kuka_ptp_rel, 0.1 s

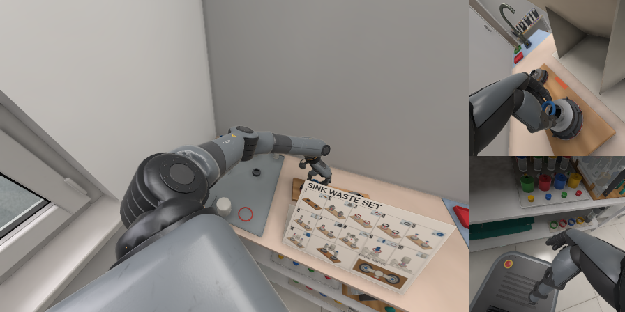R joints -15 13 -32 53 -149 17 -162, 191 -65 586, -37 37 -85, 90 -9 -43, 96, tips 17 -13 122, 29 106 123, 6 107 125, -18 107 121. L joints 57 40 -65 55 104 -46 -52, 684 189 925, 1 0 -100, -49 87 0, 31, tips 17 -21 123, 25 -68 125, 6 -70 124, -14 -42 57. Torso joints 814. Base. Head 54 46. Camera 98 65 1570, 41 56 -72, 81 -59 0

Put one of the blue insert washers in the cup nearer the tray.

R: PTP_REL {A1 0.03, A2 0.01, A3 -0.03, A4 -0.03, A5 0.05, A6 0.00, A7 -0.01}
L: PTP_REL {A1 0.02, A2 -0.27, A3 0.09, A4 -0.47, A5 0.06, A6 -0.09, A7 -0.28}
L: GRIP(16.3)
